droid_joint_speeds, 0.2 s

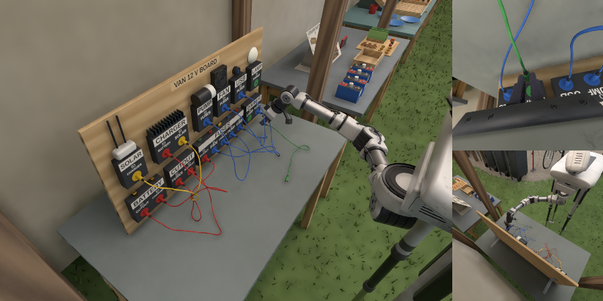R joints 71 78 -74 78 73 -73 3, 851 -335 109, 50 1 -87, -1 100 0, 11. Torso joints 665. Base. Camera 328 646 946, 45 -58 -68, -80 -60 -1

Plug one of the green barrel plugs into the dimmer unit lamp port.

[-0.06, 0.01, 0.01, -0.09, 0.00, 0.01, -0.02, 1.00, 0.000, 0.000, 0.000, 0.00]
